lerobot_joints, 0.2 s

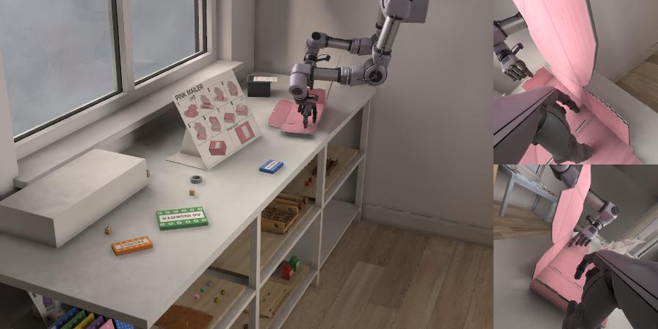R joints -6 13 105 60 -88 -77, 358 -188 846, 3 20 -98, 13 97 20, 23, tips 16 21 107, 23 74 110, 5 44 74, -11 40 66, -27 38 60. L joints 6 -8 86 27 -105 -106, 363 127 798, 0 0 -100, 37 93 0, 39, tips 15 -12 125, 24 -88 127, 5 -44 69, -11 -40 61, -27 -38 56. Torso joints 640. Base. Camera 412 2835 1793, 7 -91 -41, -100 -8 1
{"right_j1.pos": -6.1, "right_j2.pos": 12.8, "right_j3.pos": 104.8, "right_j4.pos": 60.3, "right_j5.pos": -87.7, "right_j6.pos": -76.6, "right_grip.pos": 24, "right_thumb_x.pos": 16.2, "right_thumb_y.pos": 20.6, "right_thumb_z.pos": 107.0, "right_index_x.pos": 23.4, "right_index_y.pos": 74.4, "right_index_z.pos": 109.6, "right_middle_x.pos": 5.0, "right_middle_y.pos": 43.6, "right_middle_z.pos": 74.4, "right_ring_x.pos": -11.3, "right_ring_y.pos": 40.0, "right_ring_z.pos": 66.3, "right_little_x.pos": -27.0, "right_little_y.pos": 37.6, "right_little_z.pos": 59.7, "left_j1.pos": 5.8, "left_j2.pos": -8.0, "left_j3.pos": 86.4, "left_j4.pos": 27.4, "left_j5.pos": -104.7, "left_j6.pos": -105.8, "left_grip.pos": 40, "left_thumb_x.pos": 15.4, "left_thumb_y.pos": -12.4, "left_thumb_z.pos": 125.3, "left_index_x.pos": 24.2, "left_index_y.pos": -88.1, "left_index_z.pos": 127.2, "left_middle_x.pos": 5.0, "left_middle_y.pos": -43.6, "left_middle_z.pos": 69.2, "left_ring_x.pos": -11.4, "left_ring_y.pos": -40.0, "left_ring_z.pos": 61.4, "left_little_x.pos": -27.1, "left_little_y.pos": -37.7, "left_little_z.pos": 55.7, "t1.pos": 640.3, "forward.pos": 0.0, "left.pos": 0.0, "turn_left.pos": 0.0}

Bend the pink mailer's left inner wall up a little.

{"right_j1.pos": -6.5, "right_j2.pos": 13.7, "right_j3.pos": 104.6, "right_j4.pos": 61.5, "right_j5.pos": -87.0, "right_j6.pos": -77.0, "right_grip.pos": 26, "right_thumb_x.pos": 14.7, "right_thumb_y.pos": 18.5, "right_thumb_z.pos": 110.4, "right_index_x.pos": 23.5, "right_index_y.pos": 73.9, "right_index_z.pos": 109.7, "right_middle_x.pos": 5.0, "right_middle_y.pos": 43.5, "right_middle_z.pos": 73.9, "right_ring_x.pos": -11.3, "right_ring_y.pos": 40.0, "right_ring_z.pos": 66.8, "right_little_x.pos": -27.0, "right_little_y.pos": 37.6, "right_little_z.pos": 59.4, "left_j1.pos": 5.2, "left_j2.pos": -7.7, "left_j3.pos": 84.5, "left_j4.pos": 27.5, "left_j5.pos": -102.2, "left_j6.pos": -107.1, "left_grip.pos": 23, "left_thumb_x.pos": 15.5, "left_thumb_y.pos": -16.1, "left_thumb_z.pos": 125.3, "left_index_x.pos": 23.7, "left_index_y.pos": -77.4, "left_index_z.pos": 126.1, "left_middle_x.pos": 5.0, "left_middle_y.pos": -43.6, "left_middle_z.pos": 66.2, "left_ring_x.pos": -11.4, "left_ring_y.pos": -40.5, "left_ring_z.pos": 58.4, "left_little_x.pos": -27.1, "left_little_y.pos": -37.7, "left_little_z.pos": 54.3, "t1.pos": 638.5, "forward.pos": 0.0, "left.pos": 0.0, "turn_left.pos": 0.0}
